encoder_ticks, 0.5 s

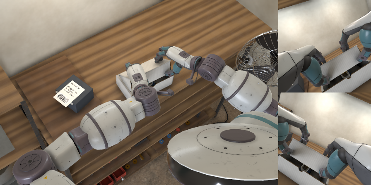R joints -5 47 15 125 37 -46 26, 577 -426 988, 41 14 -90, 91 -6 41, 48, tips 22 24 154, 30 92 155, 6 92 154. L joints 78 11 -93 108 3 -75 90, 602 -286 989, 35 -26 -90, -87 27 -42, 48, tips 21 -24 153, 30 -92 155, 6 -92 154. Torso joints 539. Base. Camera 26 310 2158, 37 -40 -84, -68 -74 5
1992,2581,2224,3474,2468,1529,2342,48,22,24,154,30,92,155,6,92,154,2938,2169,994,3276,2082,1190,3071,48,21,-24,153,30,-92,155,6,-92,154,539,0,0,2048

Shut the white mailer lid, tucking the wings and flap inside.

1997,2575,2213,3462,2459,1543,2334,48,21,24,153,30,92,154,6,92,155,2934,2167,991,3266,2072,1200,3071,48,21,-23,153,30,-92,155,6,-92,154,539,0,0,2048
